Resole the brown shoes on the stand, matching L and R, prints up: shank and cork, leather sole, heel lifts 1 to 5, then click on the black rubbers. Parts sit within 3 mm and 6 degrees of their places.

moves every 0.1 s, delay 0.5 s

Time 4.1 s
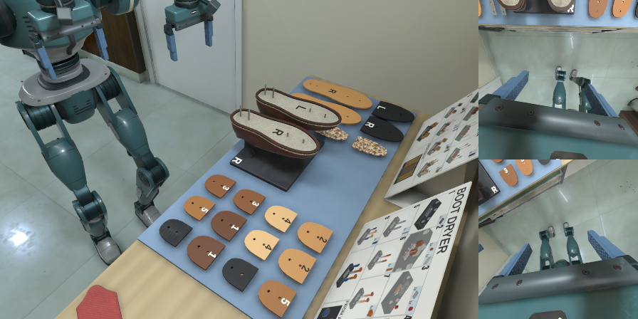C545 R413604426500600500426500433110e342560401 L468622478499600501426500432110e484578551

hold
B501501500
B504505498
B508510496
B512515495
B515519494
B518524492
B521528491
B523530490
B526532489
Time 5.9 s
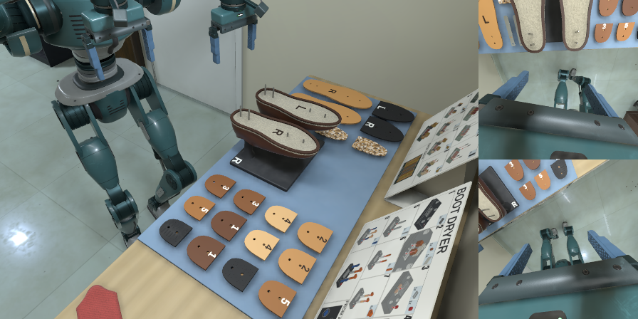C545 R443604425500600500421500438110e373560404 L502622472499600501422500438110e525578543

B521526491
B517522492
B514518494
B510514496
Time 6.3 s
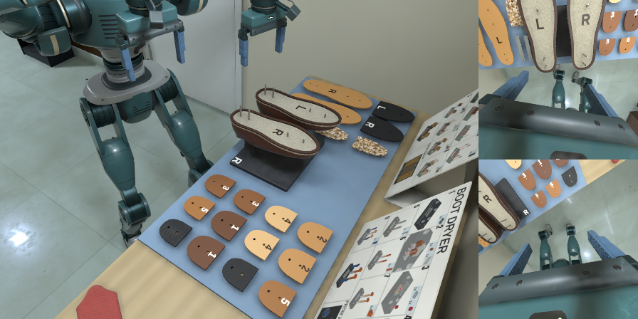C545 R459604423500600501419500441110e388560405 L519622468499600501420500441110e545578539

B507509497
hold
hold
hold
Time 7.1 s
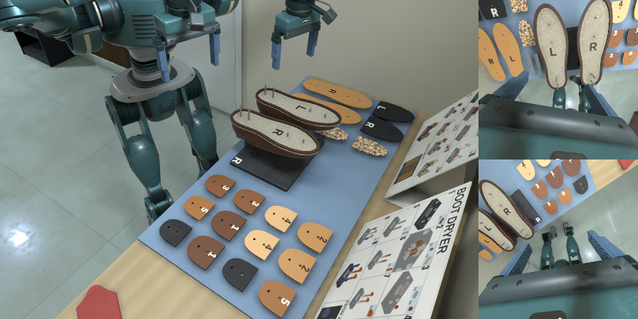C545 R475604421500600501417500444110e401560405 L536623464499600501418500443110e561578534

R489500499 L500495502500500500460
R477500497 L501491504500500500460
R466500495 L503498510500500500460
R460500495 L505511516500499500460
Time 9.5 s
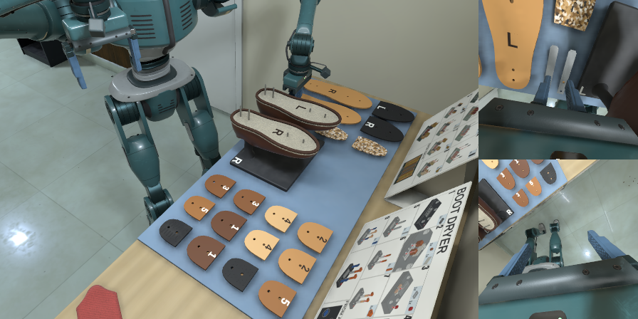C545 R433604416500600501417500444110e360570407 L546685497501600500442501418029e559599564

hold
hold
hold
L497504496
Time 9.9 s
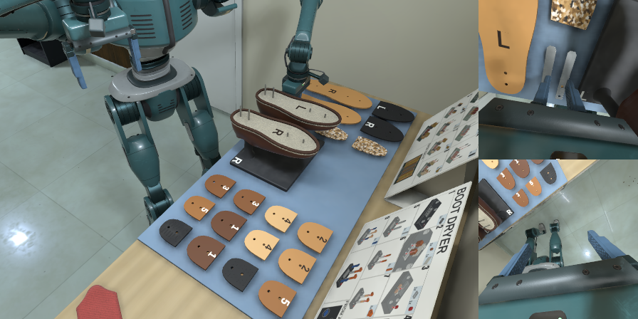C545 R433604416500600501417500444110e360570407 L546688496500600500442500418029e560599562

L494509492
R500500500 L495512493501500500500
L497511495
L498509498
L499508500
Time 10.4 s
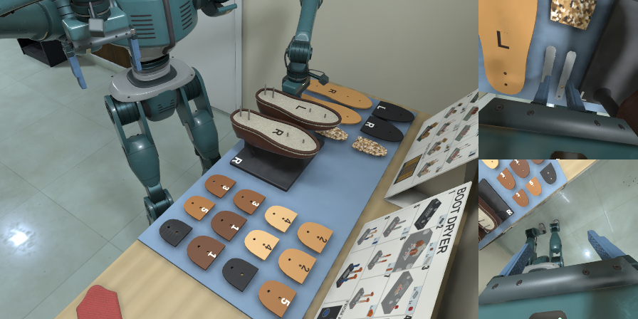C545 R433604416500600501417500444110e360570407 L546688496500600500442500418029e560600562

hold
hold
L500500500
hold
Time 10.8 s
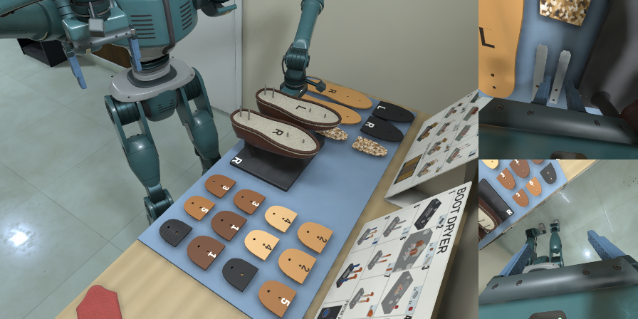C545 R433604416500600501417500444110e360570407 L544693494500600500443500418029e561601557

hold
L500500500500500500484
hold
hold
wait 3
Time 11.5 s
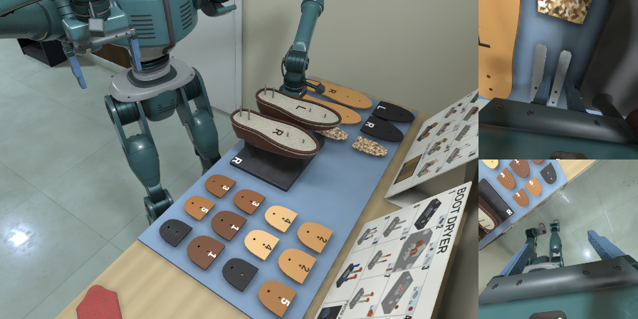C545 R433604416500600501417500444110e360570407 L544694493500600500442501418029e561601556

L501495502
L504486506
L505475507
L504465507
L503456505
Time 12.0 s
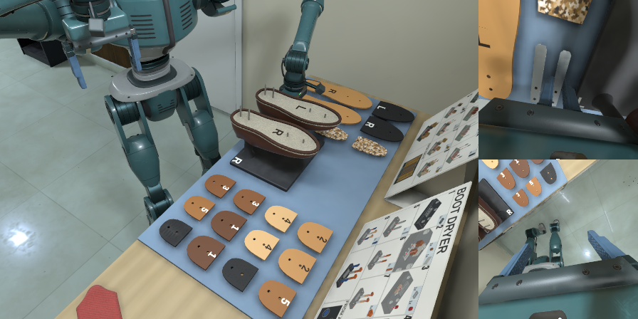C545 R433604416500600501417500444110e360570407 L544694493500600500442501418017e561601556

L501451502
L499449499
L497448496
L492453488
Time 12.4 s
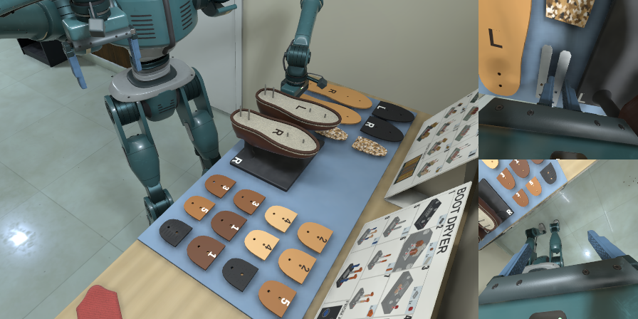C545 R433604416500600501417500444110e360570407 L545686496500600500442500418017e559599564

L485459478
L479469468e513482461
L475478461e514481453
L473486458e511485447
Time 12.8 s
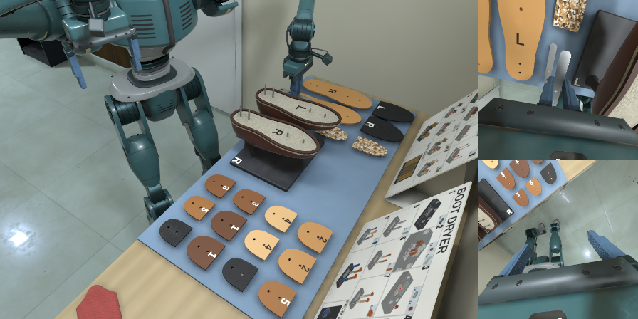C545 R433604416500600501417500444110e360570407 L546665496500600500442500418017e557596569

L471494456e507489443
L471498456e502491443
L470499456e497492443
L472500457e494493448
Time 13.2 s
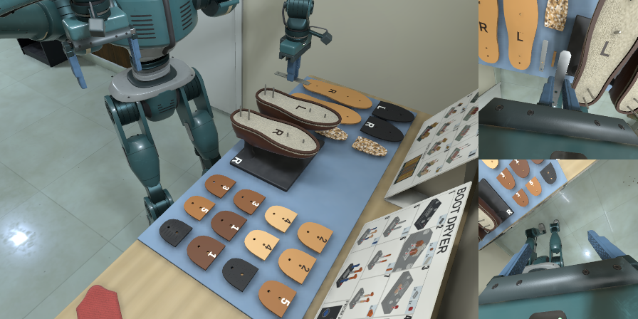C545 R433604416500600501417500444110e360570407 L538648485501600501442501418017e562589554

L475501461e491494454
L478501467
L481501473
L486502479
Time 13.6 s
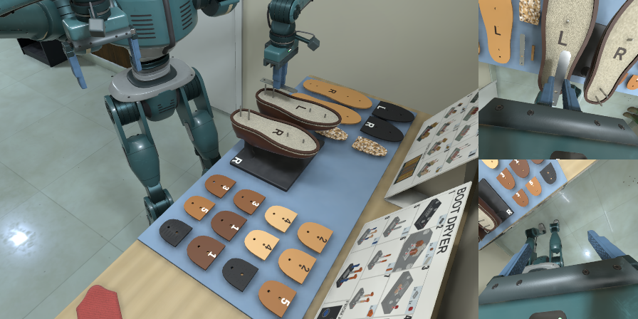C545 R433604416500600501417500444110e360570407 L525646467500600501442501418017e562585528

L492503486
L496503493
L498503498
hold
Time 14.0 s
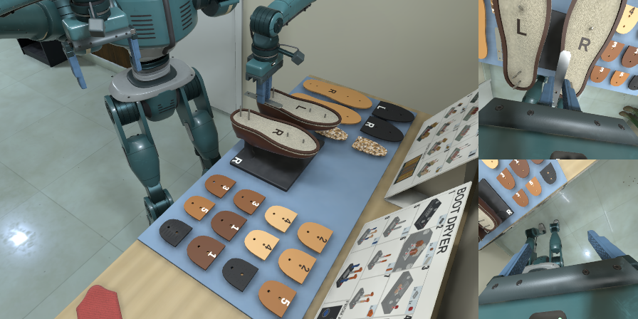C545 R433604416500600501417500444110e360570407 L514646451500600501443501418017e557583510

hold
hold
hold
hold
